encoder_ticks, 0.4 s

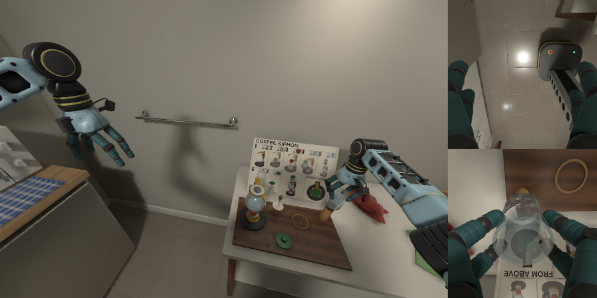R joints 77 29 -62 35 66 -93 -87, 625 -361 982, 0 0 -100, 1 100 0, 39, tips 20 -27 130, 19 29 131, -19 27 131, -19 -26 130. L joints 160 70 -135 97 112 -110 112, 403 407 1230, 0 0 -100, 0 -100 0, 112, tips 19 66 131, 19 -66 131, -19 -66 131, -19 66 131. Torso joints 754. Base. Camera 141 18 1473, 81 16 -56, 20 -98 0
2929,2379,1343,2442,2799,990,1055,39,20,-27,130,19,29,131,-19,27,131,-19,-26,130,3864,2848,512,3151,3328,801,3321,112,19,66,131,19,-66,131,-19,-66,131,-19,66,131,754,0,0,2048

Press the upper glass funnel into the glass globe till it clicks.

3013,2392,1320,2467,2827,908,1072,25,19,-4,122,19,-10,113,-19,-10,114,-19,9,114,3865,2848,512,3151,3328,800,3321,112,19,66,131,19,-66,131,-19,-66,131,-19,66,131,754,0,0,2048
